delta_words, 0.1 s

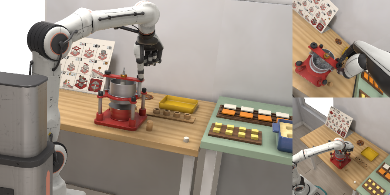R 8 376 1515, 0 100 0, 16 0 99, 9, tips 16 44 177, 25 85 178, 10 63 99, -14 59 88, -31 58 79. Base. Camera 596, 2 30 95, 100 -8 0

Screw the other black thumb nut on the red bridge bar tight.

R left 1 close 9t506504499i498497499m500500500r500500500l501500500 B500500500
